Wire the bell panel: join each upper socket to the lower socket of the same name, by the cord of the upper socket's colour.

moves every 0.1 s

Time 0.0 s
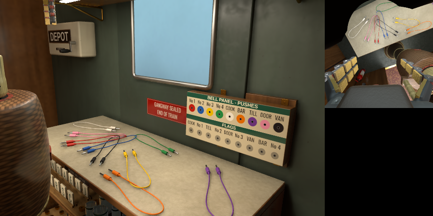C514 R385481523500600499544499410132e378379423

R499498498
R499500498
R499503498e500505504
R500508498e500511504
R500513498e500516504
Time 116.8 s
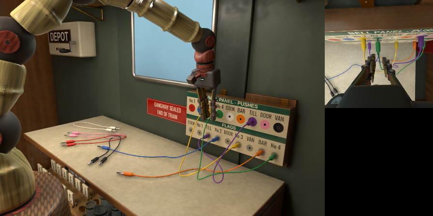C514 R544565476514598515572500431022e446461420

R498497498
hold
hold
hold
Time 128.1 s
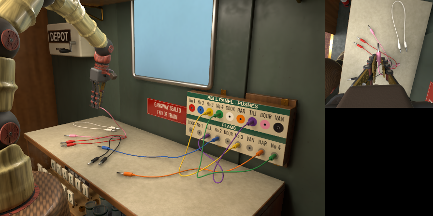C514 R424571543482598511555501584014e409459443

R554480464499523499500
R555482463499523499500
R555483463500522499500
R555485462500522500500
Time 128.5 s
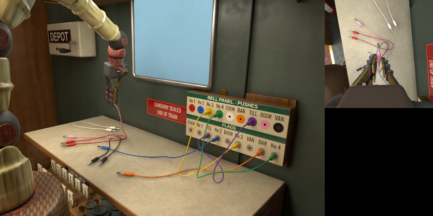C514 R446564529486598516578501563014e412454431

R555486463499523499500
R555488463499523499500
R556488463499523499500
R556489462499523499500
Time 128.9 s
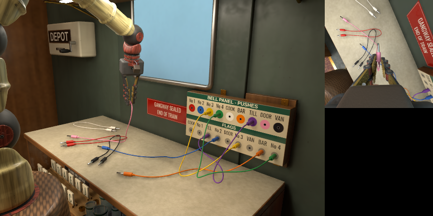C514 R468559515492598520593501536014e415451423

R556490462499523499500
R556491462499523499500
R556492462500523500500
R556492462500522500500
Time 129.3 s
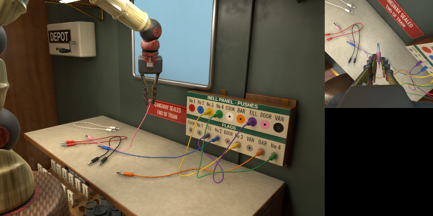C514 R490556500498598521600501505014e420451418

R557493463499522499500
R557492463499523499500
R557494463499523499500
R556494463500522499500
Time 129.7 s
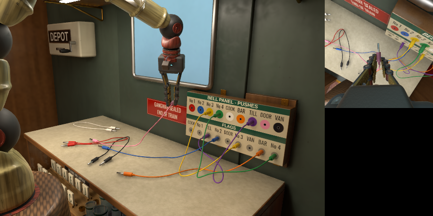C514 R513554486504598520597501474014e427452416

R557496463499522499500
R557497463499523499500
R557499464499522499500
R553502466500521499500
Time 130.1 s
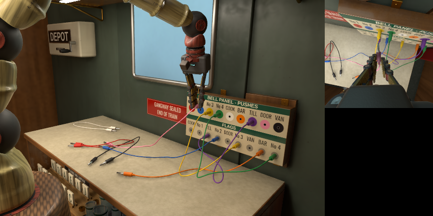C514 R535553472510598517585501447014e437455415

R548506470500518499500
R535512479500513499500
R522518488500508499500
R510527496500504499500
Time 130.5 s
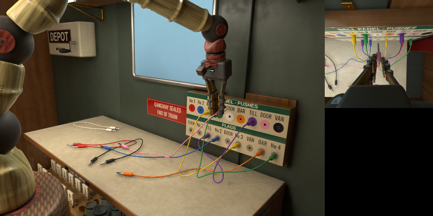C514 R550558464513598515573501431014e447460415

R503536499
R501548501
R501555502
R501552504
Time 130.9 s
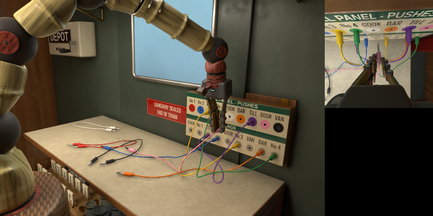C514 R552576464514598515572501431014e452465417

R501541506
R501526508500500499500
R501515508
R502506507
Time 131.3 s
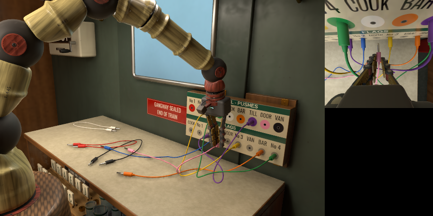C514 R552589467514598515572500430014e457470421

R502503505
R502501503
hold
hold
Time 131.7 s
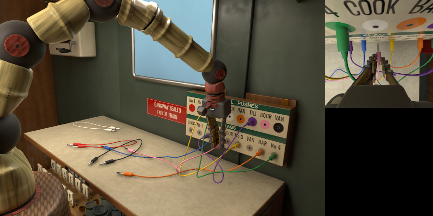C514 R553591469514598515572500431014e458471422

hold
R501498502500500501500
R504498505499500501500
R506498506
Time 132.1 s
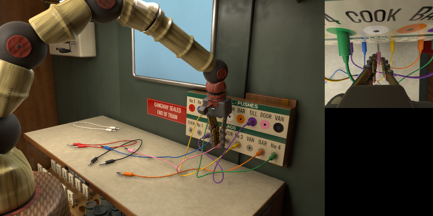C514 R554590471513598514572500431014e459472423

R506499506
R505498506
R505498506
R506498507
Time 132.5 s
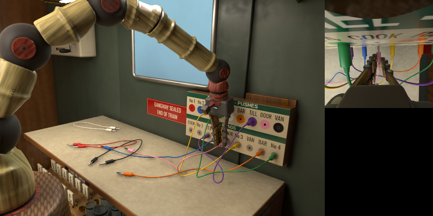C514 R557590473513598513572500430014e461474424

R507497508
R509497509
R509497509
R510497509
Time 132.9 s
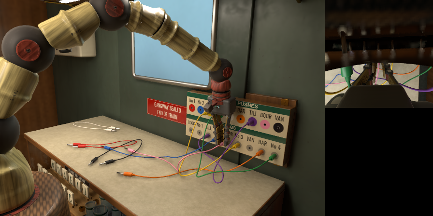C514 R559590475512598513572500431014e464477426

R510497510
R508497508
R506497507
Re507501503
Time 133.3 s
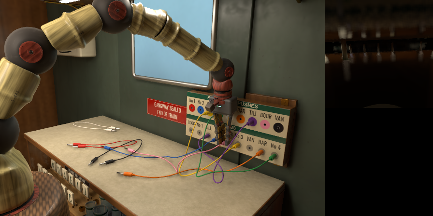C514 R560590477511599512572500430014e466479428

R506498506
R504498504
R501499501
R500499500
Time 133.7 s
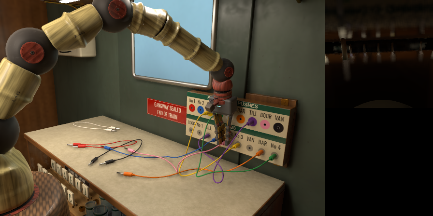C514 R560590477512598513572500431014e466478428

R498499499
R498499499
hold
hold
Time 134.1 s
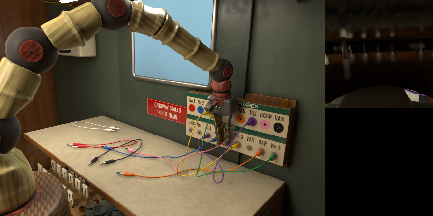C514 R560590477513598513572500430014e464477427

R498499499501500500514
hold
hold
hold
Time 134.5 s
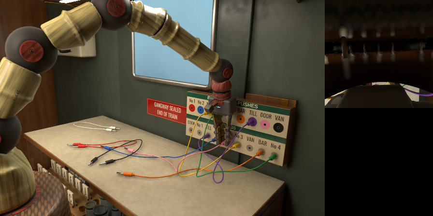C514 R560591477513598514572500431021e464476427

hold
hold
R500497498
R499494497
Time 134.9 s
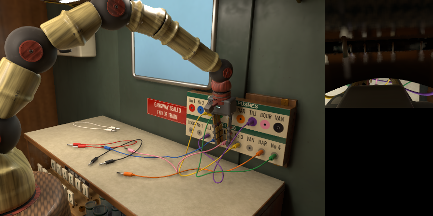C514 R560590476513598514572500430028e464476426

R494489492
R486485485
R478480478500500499500
R474476473
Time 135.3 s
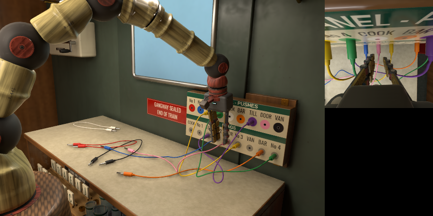C514 R554585470514598514572500430028e459471423

R477467475
R483457482
R491451490
R496453495500500500500
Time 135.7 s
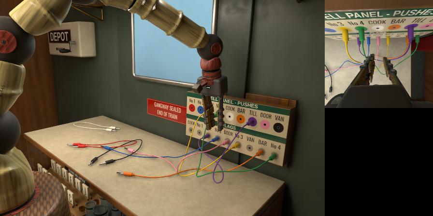C514 R548568464515598514572499430028e448461416

R494461498501498500500
R488468501501495500500
R476475506500490500500
R461482513500483500500
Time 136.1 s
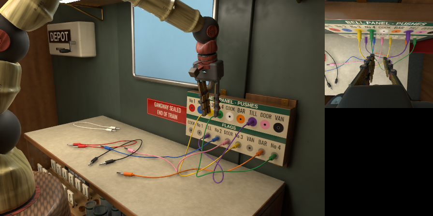C514 R542557466514598516578500438028e441456414

R449489519500477501500
R444494523500474501500
R443499524500473500500
R442504524500472500500
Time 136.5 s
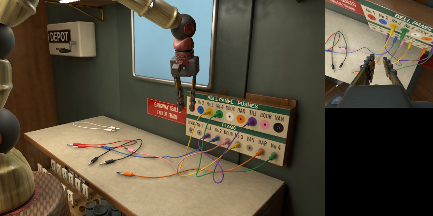C514 R520555475507598520595499469028e429452413

R442507524500471501500
R443508524500472501500
R443509525500472501500
R443510525500472501500
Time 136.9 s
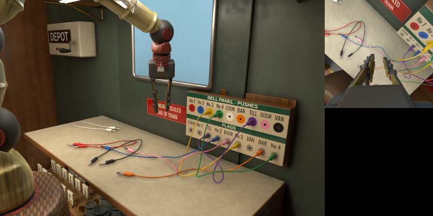C514 R497559485499598520600499507028e420449412

R443511525500472501500
R443512525500472501500
R443513525501472501500
R444514526501473501500
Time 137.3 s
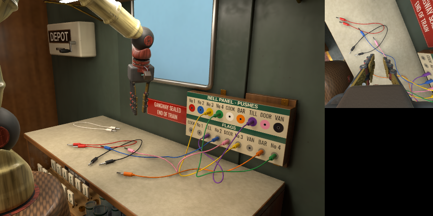C514 R474564495491598518590500544028e415449414

R444515526500473501500
R443516526500473501500
R443517525501472501500
R443517525501472501500
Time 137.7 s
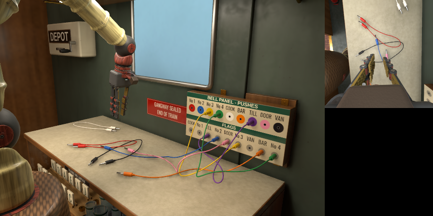C514 R452571506485598513567500574028e412450419

R443517525501473501500
R443518526501473501500
R444520526501473501500
R444522526500473500500
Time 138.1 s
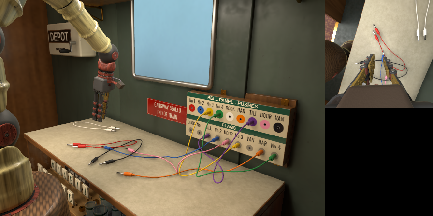C514 R429579516481598507535501594028e409453428

R445524526500474500500
R446526525501474501500
R451527522501477501500
R459527518501481501500
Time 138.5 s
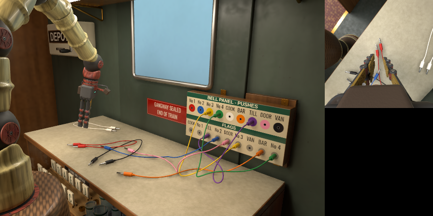C514 R409590526480598499502501600028e405459441

R470524513501486501500
R481520508501491501500
R491513504501495501500
R496508501
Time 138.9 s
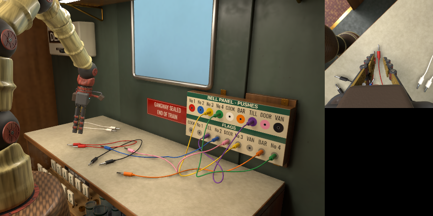C514 R402598529479598497490501599028e403464449

R499504500
R499502499
Re500498507
hold
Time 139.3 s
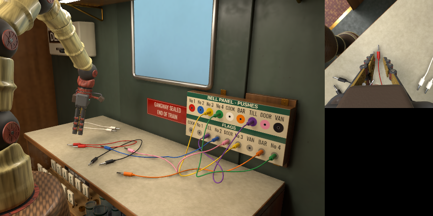C514 R402599529479598497490501599028e403464450

hold
hold
R494500498
R488503498
R480507498
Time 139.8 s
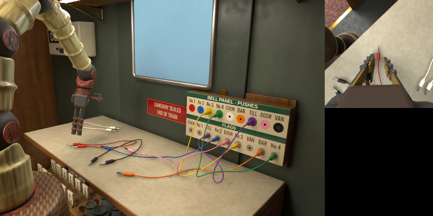C514 R400600529479598497490500599028e402464451

R477509498
R482514498
R491519498501500500500
R498525498
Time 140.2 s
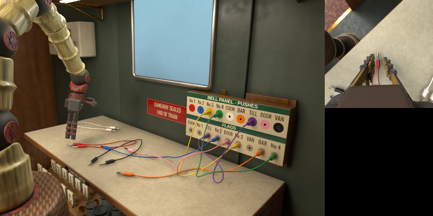C514 R393606529479598497490500599028e400466453

R501526499
R507519499
R512509500
R513503500
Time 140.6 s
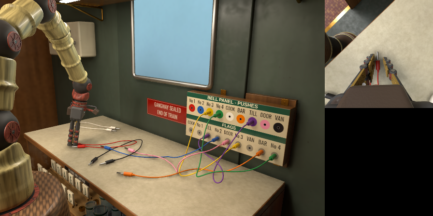C514 R395614529479598498490500599028e401470457

R511501500501500499500
R507502500
hold
R501502499500500500472
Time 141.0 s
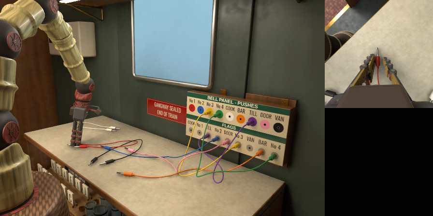C514 R398615529479598498490500599028e402471458

hold
hold
hold
hold
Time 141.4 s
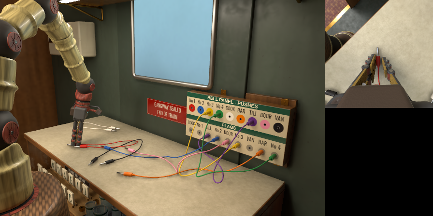C514 R398615529479598497490501600017e403471458

hold
hold
hold
hold
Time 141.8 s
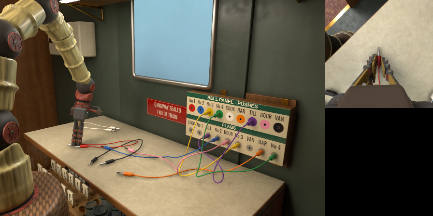C514 R399615529479598498490500600014e403471458

hold
R500492499
R502481498500501500500
R506464496500504500500
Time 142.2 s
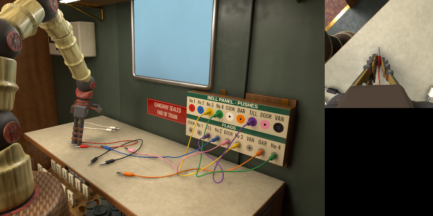C514 R399611529479598498491500600014e403469456

R511452493500508500500
R521444491500513500500
R530444488500518500500
R538448487499523500500
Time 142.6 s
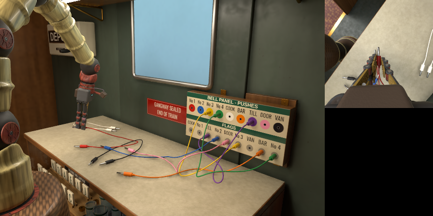C514 R409590526479598503511499599014e404460443

R543455485499525500500
R546461485499527500500
R547466484499528500500
R548469484499529499500
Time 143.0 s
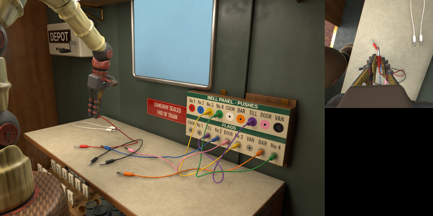C514 R427575520481598510547500588014e407453430

R550472483499529499500
R551475483500529499500
R551478483500529500500
R551479483500529499500
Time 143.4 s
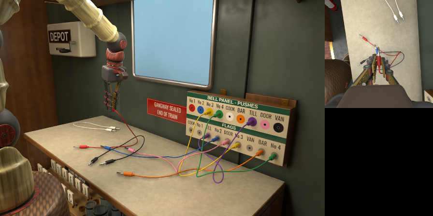C514 R447566514486598517578500563014e410450422

R552481483499529499500
R552483483499529499500
R552484483499529500500
R553485483500530500500
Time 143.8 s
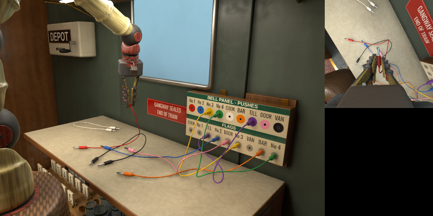C514 R468559508493598520596501528014e413449418

R553486483500530499500
R553488483500529499500
R553488483499529499500
R553489483499529499500
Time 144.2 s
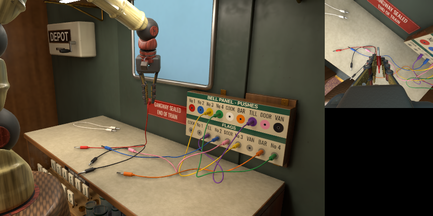C514 R490555502502598520599501487014e418449418

R554491484500529499500
R554493484500529499500
R554495484500529499500
R552499486500528499500
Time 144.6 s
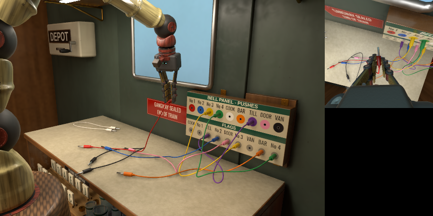C514 R511553496510598518586500450014e425451420

R549504487500526499500
R537512491500519499500
R524518495500512499500
R510528499
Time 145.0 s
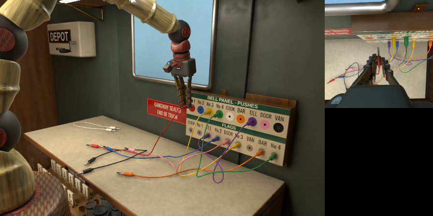C514 R525559493514598515572500431014e434455423

R503537500
R501549500
R503555500
R505552500
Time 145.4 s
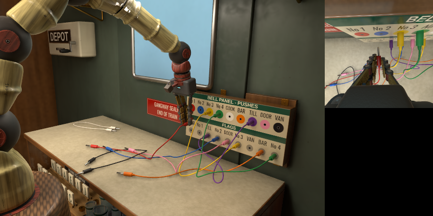C514 R526579494514598514572500431014e440461428

R506541500
R507526501
R507515501
R507507502
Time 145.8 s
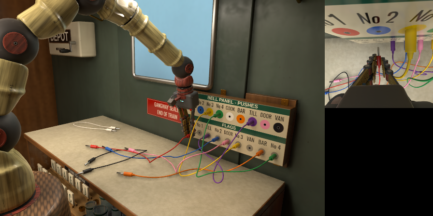C514 R529590495514598514572500431014e446466431

R506503501
R504500501
R502499499
hold
hold
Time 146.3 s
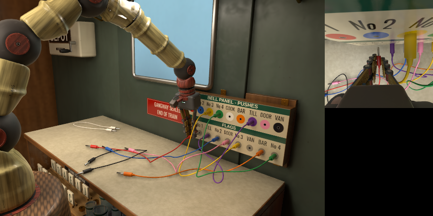C514 R531591495514598515572500431014e447467432

hold
R502497501500501501500
R504496504499501501500
R506497506499501501500
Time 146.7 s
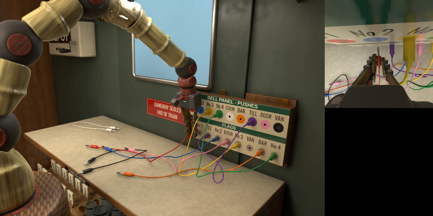C514 R532590497513598513572500430014e448468433

R506498506
R505498504
R505497504
hold
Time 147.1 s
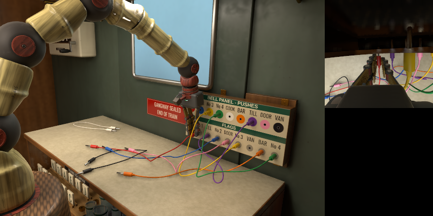C514 R534590499513598513571500430014e450470435

hold
hold
hold
hold
hold
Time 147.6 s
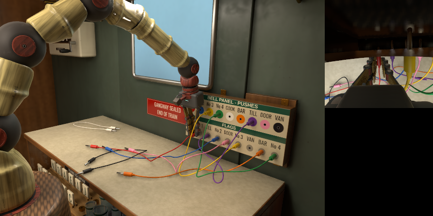C514 R534590499513598513571500430014e450470435

hold
hold
R501499499
R502500501
R504500503
